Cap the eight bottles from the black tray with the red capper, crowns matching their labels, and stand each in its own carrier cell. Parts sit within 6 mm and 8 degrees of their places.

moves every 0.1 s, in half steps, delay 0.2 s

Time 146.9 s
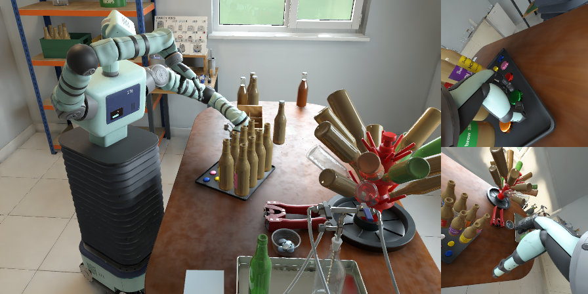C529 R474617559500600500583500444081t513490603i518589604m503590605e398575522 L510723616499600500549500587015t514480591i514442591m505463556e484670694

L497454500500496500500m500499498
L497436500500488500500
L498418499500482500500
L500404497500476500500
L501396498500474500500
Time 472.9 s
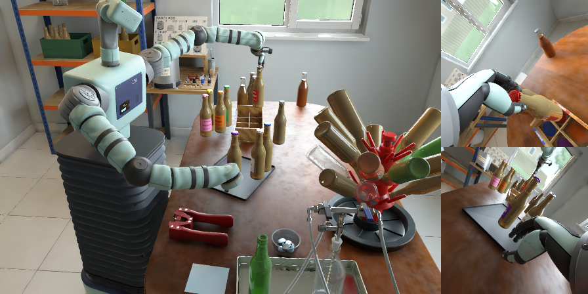C529 R509699534489595529535476591030t512518604i520561605m505561606e439649482 L554647727500600500473500404021t513479605i521447605m506445606e472595693

hold
hold
hold
hold
hold
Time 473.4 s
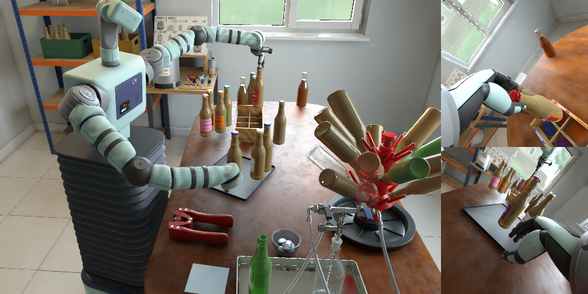C529 R509699534489595529535476591030t512518604i520561605m505561606e439649482 L554646727500600500473500404021t513479605i521447605m506445606e472595693

hold
L494494498498500499500
L494506498
L493520499
L493540499
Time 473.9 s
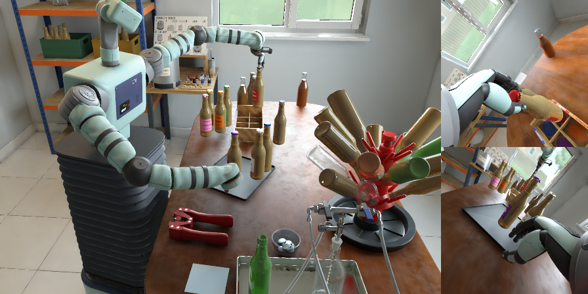C529 R509699534489595529535476591030t512518604i520561605m505561606e439649482 L554647727500600500473500404021t513479605i521447605m506445606e472595693

L493552499
L493546499e512514494
L493530499e511506493
L494510498
L494496498
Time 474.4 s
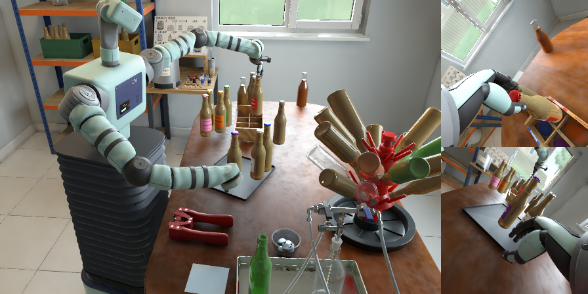C529 R509699534489595529535476591030t512518604i520561605m505561606e439649482 L553659728500600500473500404021t513479605i521447605m506445606e473598693

hold
hold
hold
hold
L494500498
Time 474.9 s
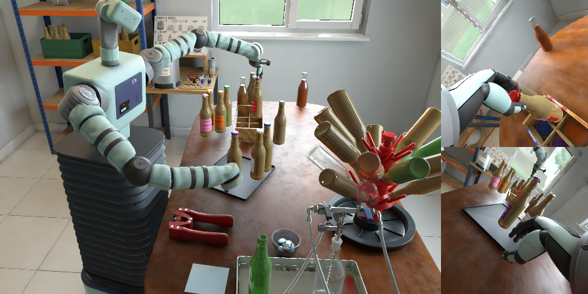C529 R509699534489595529535476591030t512518604i520561605m505561606e439649482 L553662728500600500473500404021t513479605i521447605m505445606e473598693

L494508498
L497510498
L497510498
L497510498
L497508498t500483495i498506498m500510496
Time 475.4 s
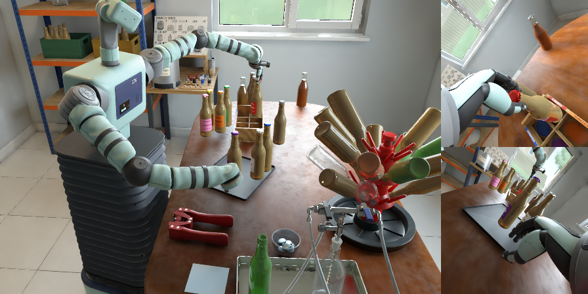C529 R509699534489595529535476591030t512518604i520561605m505561606e439649482 L553665728500600499473500404021t513479605i521447605m505445606e474599693

L495500496t500494499i499502500m500503499
L494494498500498500500t500501500i500499500m500499500
L494492498t500501500m500499500
L497490498500502500500t500501500i500498500m500498500
Lt500502500i500498500m500498500
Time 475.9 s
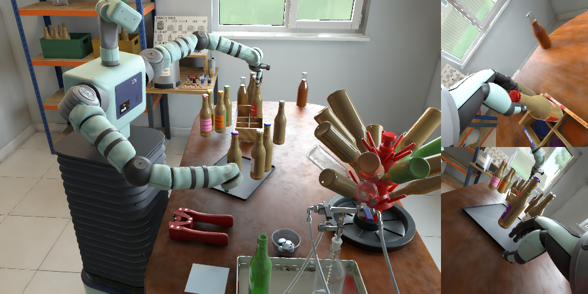C529 R509699534489595529535476591030t512518604i520561605m505561606e439648482 L553668728500600499473499404023t512480605i520446605m506444606e475601692

Lt500505500i500494500m500494500
L496496499t500510499i500488500m500489499
Li500489500
Lt500504500
hold
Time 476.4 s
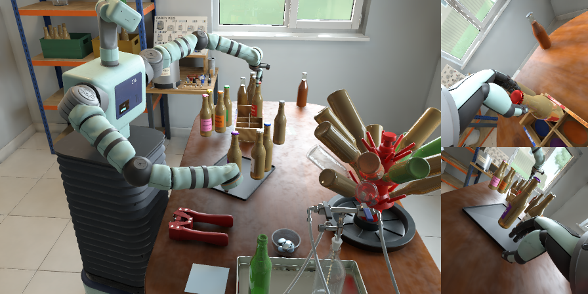C529 R509699534489595529535476591030t512518604i520561605m505561606e439649482 L552667728500600499472499404036t513486605i521439605m506437606e474600693

hold
hold
hold
hold
hold
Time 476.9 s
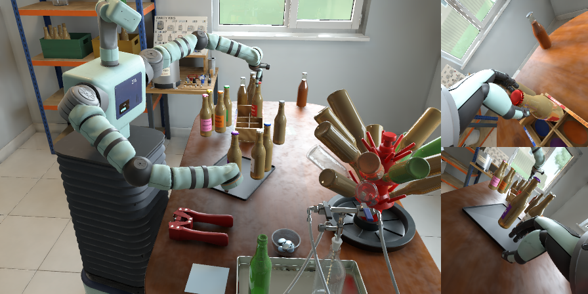C529 R509699534489595529535476591030t512518604i520561605m505561606e439649482 L552667728500600499472499404046t512490605i521432605m506431605e474600693

hold
L498496499
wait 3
L499500494t500493500i499505500m500505500
L502504491
Li500505500m500505500
L498498496t500495500i500505500m500505500
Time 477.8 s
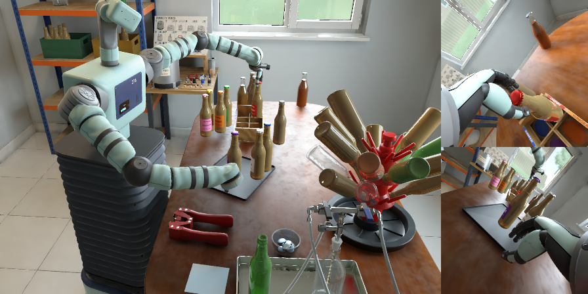C529 R509699534489595529535476591030t512518604i520561605m505561606e439649482 L553667727500600499472499404044t513489605i520433605m506432605e475601692

L497496498t500496500i500505500m500505500
Lt500496500i500505500m500505500
Lt500495500i500505500m500505500
Lt500495500i500505500m500505500
Lt500500499i500505500m500501500
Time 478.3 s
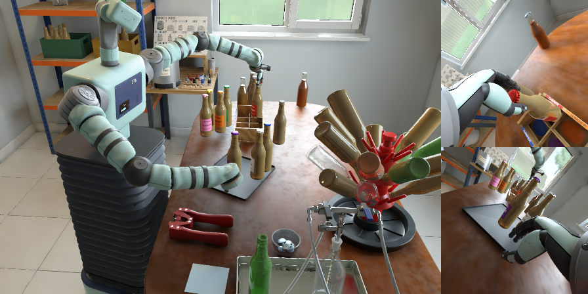C529 R509699534489595529535476591030t512518604i520561605m505561606e439649482 L553668727500600499472499404028t513481605i520441605m506441605e475601692

Lt500498499i500501500m500502499
Lt501490498i499503499m499505498
Lt501481496i499507498m499509497
Lt502477493i499510497m499512496
hold
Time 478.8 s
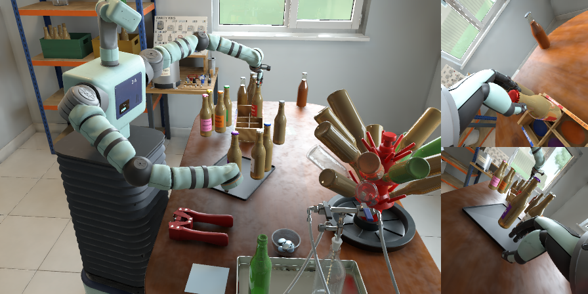C529 R509699534489595529535476591030t512518604i520561605m505561606e439649482 L553668727500600499472499404023t513479604i520445606m506443606e475601692

Li498511497m500514495
L496492499
L496488499
L496488499
L496486499
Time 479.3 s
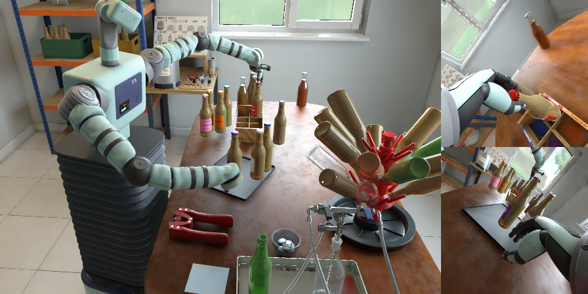C529 R509699534489595529535476591030t512518604i520561605m505561606e439649482 L553668727500600499472499404020t513477605i520446605m505443606e475601692

L496486499
L494488501
hold
L494492501
L494494501t500479492
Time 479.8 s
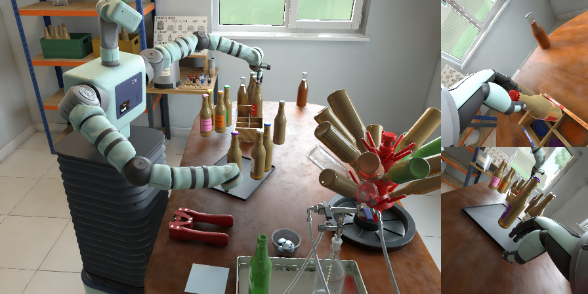C529 R509699534489595529535476591030t512518604i520561605m505561606e439649482 L553667727500600499472499404020t513477605i520447606m505443606e475601692

L494496501
L494496498
L494496498t501484495i499507497m500510496
Lt501494499i500502499m500503499
L496494499500498500500t501500500i500499500m500499500
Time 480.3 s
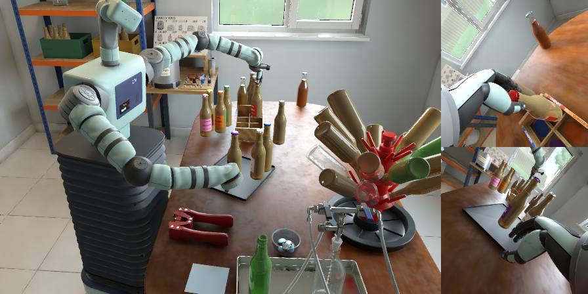C529 R509699534489595529535476591030t512518604i520561605m505561606e439649482 L553668728500600499472499404020t512477604i520447605m505443606e475601693

L497494498t500501500i500499500m500499500
L497492498t500501500i499498500m500498500
L497492498500502500500t500502500i499498500m500498500
Lt500505500i500493500m500495500
Lt500511499i500486499m500491499
